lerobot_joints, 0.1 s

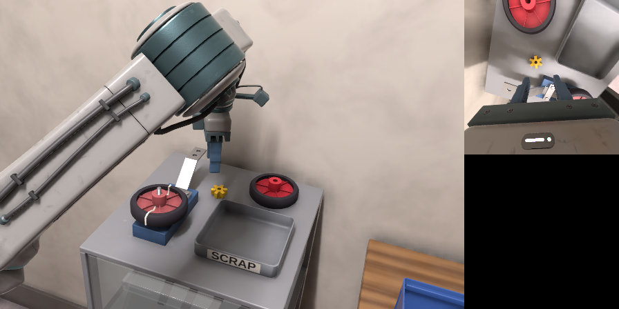R joints 29 51 58 85 -45 68 -98, 635 52 984, 0 0 -100, -72 -69 0, 46. Torso joints 540. Camera -10 -425 1475, 72 48 -51, 59 -81 7
{"j1.pos": 28.9, "j2.pos": 51.4, "j3.pos": 57.5, "j4.pos": 85.2, "j5.pos": -45.2, "j6.pos": 68.5, "j7.pos": -97.8, "grip.pos": 42, "t1.pos": 539.6}

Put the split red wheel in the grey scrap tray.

{"j1.pos": 34.0, "j2.pos": 44.4, "j3.pos": 61.6, "j4.pos": 95.2, "j5.pos": -41.7, "j6.pos": 66.6, "j7.pos": -97.2, "grip.pos": 42, "t1.pos": 539.5}
